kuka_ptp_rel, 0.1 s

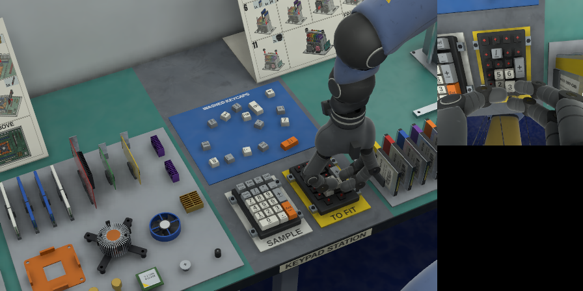R joints 119 18 -127 125 -53 8 -78, 586 -32 896, 0 0 -100, -2 -100 0, 4, tips 0 -16 159, 15 16 160, -15 5 159. Torso joints 655. Camera -237 438 1964, 67 -19 -72, -31 -95 -3

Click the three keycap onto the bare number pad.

PTP_REL {A1 -0.22, A2 -0.09, A3 -0.04, A4 -0.05, A5 0.02, A6 -0.21, A7 0.03}
GRIP(0.0)
